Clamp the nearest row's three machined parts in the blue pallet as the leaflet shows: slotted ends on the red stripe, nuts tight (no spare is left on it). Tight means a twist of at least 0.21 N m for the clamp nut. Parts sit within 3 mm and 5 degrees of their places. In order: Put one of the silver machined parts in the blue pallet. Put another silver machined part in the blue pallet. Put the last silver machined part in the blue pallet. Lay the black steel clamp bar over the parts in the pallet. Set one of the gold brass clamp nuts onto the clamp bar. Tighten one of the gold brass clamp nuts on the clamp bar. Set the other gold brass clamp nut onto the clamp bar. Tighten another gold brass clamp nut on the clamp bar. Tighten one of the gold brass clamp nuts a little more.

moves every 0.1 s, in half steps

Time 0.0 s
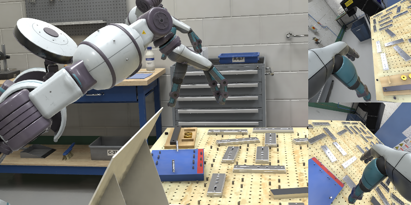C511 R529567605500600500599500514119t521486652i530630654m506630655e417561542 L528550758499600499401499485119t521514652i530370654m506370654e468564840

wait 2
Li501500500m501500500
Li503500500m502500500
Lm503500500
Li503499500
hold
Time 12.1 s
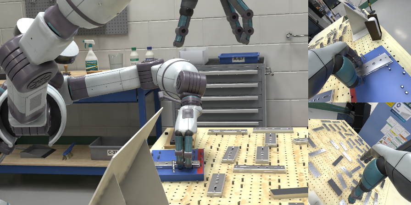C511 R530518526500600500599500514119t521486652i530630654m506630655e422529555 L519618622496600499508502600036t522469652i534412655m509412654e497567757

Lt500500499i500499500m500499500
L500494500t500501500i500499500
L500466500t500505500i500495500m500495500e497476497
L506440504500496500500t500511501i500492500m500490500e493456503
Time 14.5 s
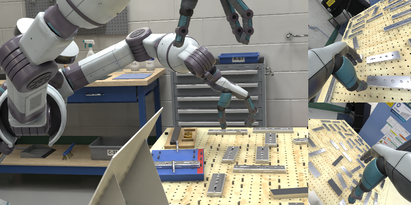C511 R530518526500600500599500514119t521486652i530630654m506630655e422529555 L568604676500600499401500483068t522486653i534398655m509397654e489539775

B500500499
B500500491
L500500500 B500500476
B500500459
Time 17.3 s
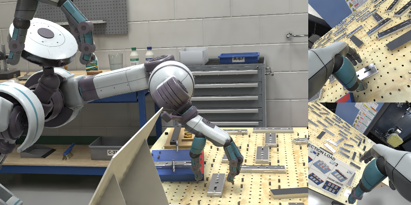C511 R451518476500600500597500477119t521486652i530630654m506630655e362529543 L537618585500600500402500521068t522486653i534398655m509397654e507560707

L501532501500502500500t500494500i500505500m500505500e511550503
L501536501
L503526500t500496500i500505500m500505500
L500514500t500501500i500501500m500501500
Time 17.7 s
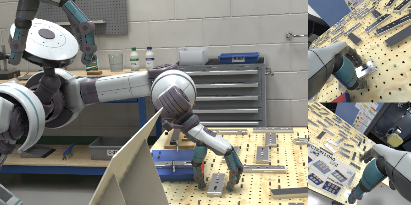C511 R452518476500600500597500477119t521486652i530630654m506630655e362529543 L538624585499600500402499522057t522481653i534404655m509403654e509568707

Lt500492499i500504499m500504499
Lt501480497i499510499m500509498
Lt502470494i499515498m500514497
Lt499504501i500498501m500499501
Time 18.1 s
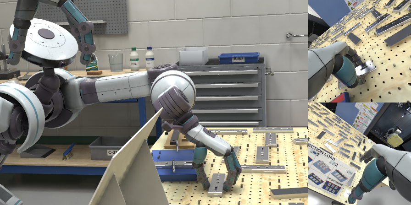C511 R451518476500600500597500477119t521486652i530630654m506630655e362529543 L538625585500600500402500522034t522466652i533411654m509411653e509568707

Lt499513502
Lt499516502i501493501m500494502
hold
Lt500498500i500502500m500502500
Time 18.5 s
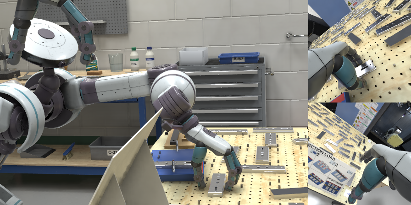C511 R451518476500600500597500477119t521486652i530630654m506630655e362529543 L538624585500600500402500522055t521481654i534405655m509405655e509568707

Lt500490500i500507500m500506500
Lt500485500i500511500m500509500
Lt500486500i500512500m500511500
Lt500493499i500500499m500511499
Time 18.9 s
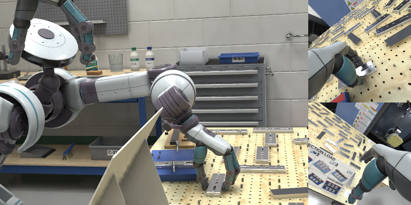C511 R451518476500600500597500477119t521486652i530630654m506630655e362529543 L537624585499600500402499522036t521470654i534415656m509414655e509568707

Lt501488497i499506498m500504498
Lt502475492i498512496m499509495
Lt504464487i498517495m499514493
Lt504466488
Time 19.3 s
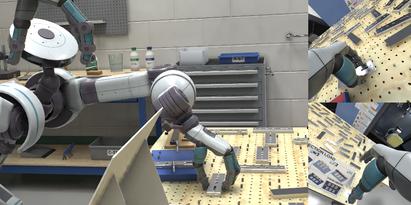C511 R451518476500600500597500477119t521486652i530630654m506630655e362529543 L537624585499600500402499522033t521468653i533415654m509414654e509568707

Lt504465488i498519495m499517494
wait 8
L500500500
L500484500
L500462500
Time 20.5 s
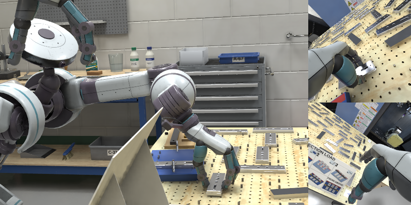C511 R452518476500600500597500477119t521486652i530630654m506630655e362529543 L538622585499600500402499522033t521468653i533415654m509415654e509567707

L500432503
L496414513501496499500e493452504
L485420542504480499500e493440515
L476442573506464497500
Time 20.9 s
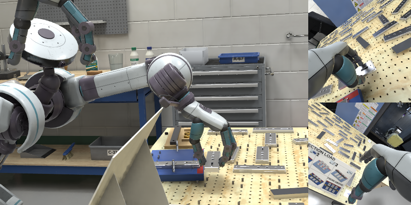C511 R451518476500600500597500477119t521486652i530630654m506630655e362529543 L536606591500600501401500512033t521468653i534415654m509415654e507558709

L474468592506454497500
L474490594509450497500e502474528
L476500582509448497500e491456514
L475500569507448496500e480436502
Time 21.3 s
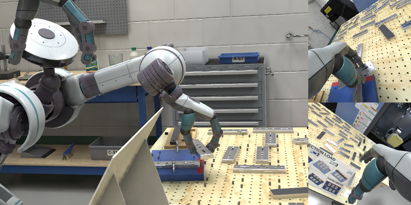C511 R452518476500600500597500477119t521486652i530630654m506630655e362529543 L530604610502600504403503475033t521468653i533415654m509415654e508551716

L476496559507448496500e472428491
L479496553507448496500e475446485
L481498546506448497500e485478481
L484502541504448496500e489490483
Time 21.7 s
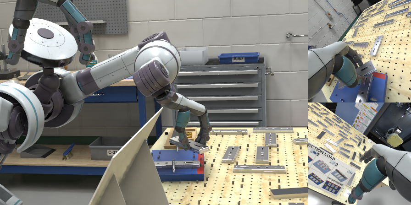C511 R451518476500600500597500477119t521486652i530630654m506630655e362529543 L526604621503600508420507441032t521468653i533415654m509415654e504540715

L485502537504448496500e478470474
L484498532504448496500e465446475
L481496532503448494500e464446474
L483496531503448494500e465454475
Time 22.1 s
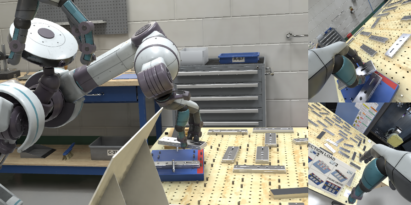C511 R451518476500600500597500477119t521486652i530630654m506630655e362529543 L522604629504599510448511415032t521468653i533415654m509415654e498531711

L483500531503448494500e466460477
L485502531503450494500e472468480
L485516528503452494500e486488486
L488532525501458496500e502508490
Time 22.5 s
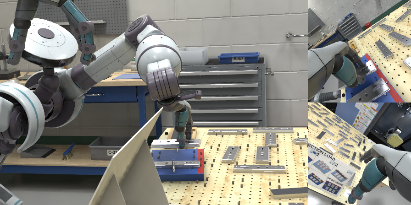C511 R451518476500600500597500477119t521486652i530630654m506630655e362529543 L519606635505599513483513402032t521468653i533415654m509415654e493525707

L494544514501474499500t503466488e513526496
L499542504e518534499
L500528500e514526500
hold
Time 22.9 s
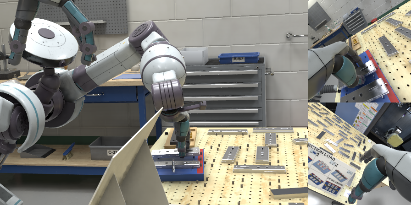C511 R452518476500600500597500477119t521486652i530630654m506630655e362529543 L519613637504599514490514401032t521468653i533415654m509415654e496530707

hold
hold
L501506499501496501500
L506512497503492503500e496506484
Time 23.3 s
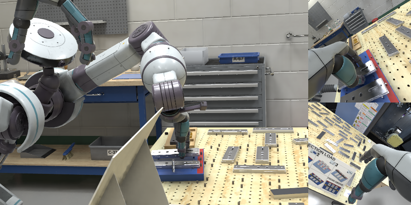C511 R451518476500600500597500477119t521486652i530630654m506630655e362529543 L518614637503599514492514401032t521468653i533415654m509415654e496531706

L503514497
L499510499
L496506499
L496502499
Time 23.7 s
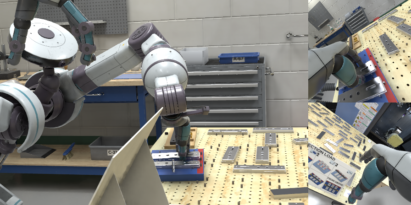C511 R451518476500600500597500477119t521486652i530630654m506630655e362529543 L518616636503599515493515401032t521468653i534415654m509415654e496532704

L496502496499500501500
L494504497496500501500e497492503
L494504500490500504500e503490517
L497504503484500507500
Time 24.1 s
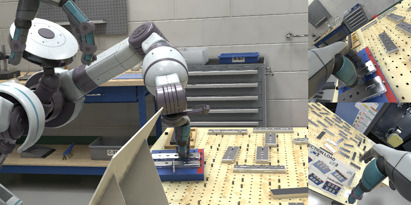C511 R452518476500600500597500477119t521486652i530630654m506630655e362529543 L518617636501599510493510401032t521467653i534415654m509414654e496531706

L500508506483500508500
L500508506484500507500
L499506504
L499504501
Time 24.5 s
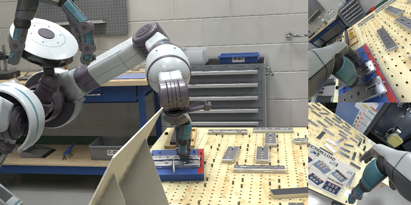C511 R451518476500600500597500477119t521486652i530630654m506630655e362529543 L519618637498600501492501400032t521467653i534415654m509414654e499532713

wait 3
Lt501483496i499510498m500509497
Lt500499500i500501500m500501500
Lt500501500i500499500m500499500
L500502500
L500500500t500500499i500499500m500499500
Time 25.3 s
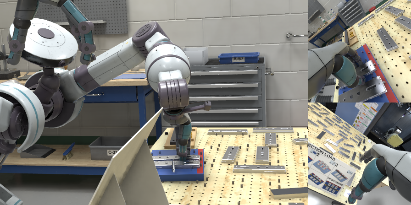C511 R451518476500600500597500477119t521486652i530630654m506630655e362529543 L519618637498600501493501400036t521469653i534413655m509412655e499532713

L500494500t500501500i500499500
L500470500t500505500i500495500m500495500e504502507
L503444503500504500500t500510500i500491499m500491499e505498517
L520444514499524501500t500511500i500489500m500489499e491466525
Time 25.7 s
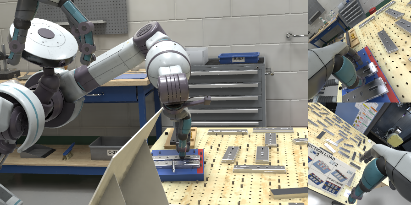C511 R451518476500600500597500477119t521486652i530630654m506630655e362529543 L519612637497600502491501400046t521474653i534408655m509408655e500531715

L539458526499544501500t500511500i500489500m500490500e485450539
L546476533499556499500t500508500m500493500e496462554
L550492535499560499500e516492571
L553500535497562500500i500499500m500499500e523504581
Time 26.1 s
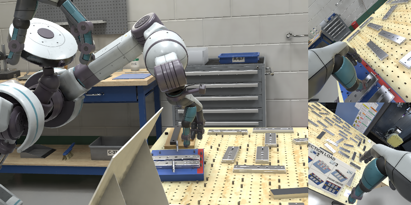C511 R451518476500600500597500477119t521486652i530630654m506630655e362529543 L528606643497600502455500411067t521485653i534398655m509397654e499524726

L553504535497562500500
L550500535497562497500
L549498536497562497500
L549500536497562500500
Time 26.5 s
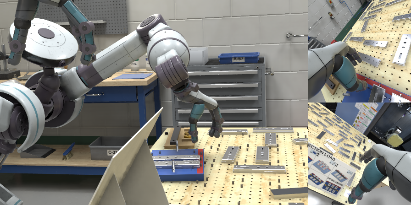C511 R451518476500600500597500477119t521486652i530630654m506630655e362529543 L539606651498600501419499441068t521486653i534398655m509397654e503525744

L552502536497562500500e521538605
L552502536496562499500e528566612
L553504538496562499500e524574614
L553504538496562499500
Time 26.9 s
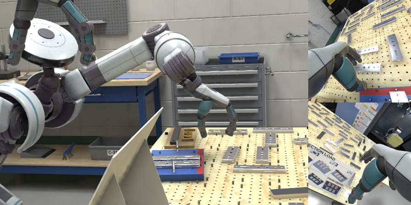C511 R452518476500600500597500477119t521486652i530630654m506630655e362529543 L550606658498600501401499483068t521486653i534398655m509398654e507536767

L549508536497560500500
L543526533499554499500
L538548528496546499500e502552565
L524556516497530500500e504544541
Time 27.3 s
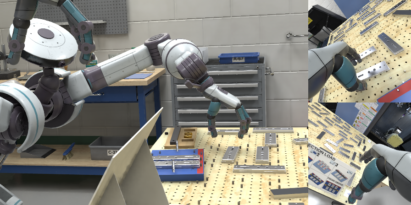C511 R451518476500600500597500477119t521486652i530630654m506630655e362529543 L560611665499600501403499523068t521486653i534398655m509398654e508546784

L511550506497512500500e505532517
L503530500e503516509
L500508500
hold
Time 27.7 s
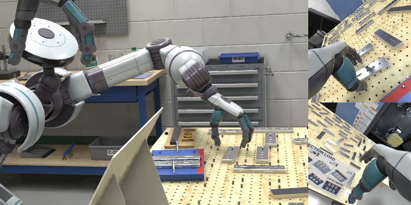C511 R452518476500600500597500477119t521486652i530630654m506630655e362529543 L561618666500600500404500529068t521486653i534398655m509398654e508550786

hold
L501502501
hold
L501502501
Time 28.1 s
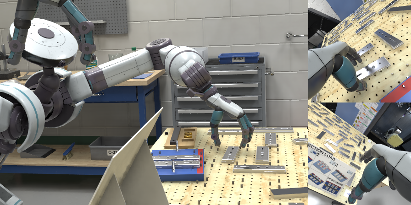C511 R452518476500600500597500477119t521486652i530630654m506630655e362529543 L561618666500600500404500529068t521486653i534398655m509398654e508550786

L501502501
hold
L501500501
hold
hold
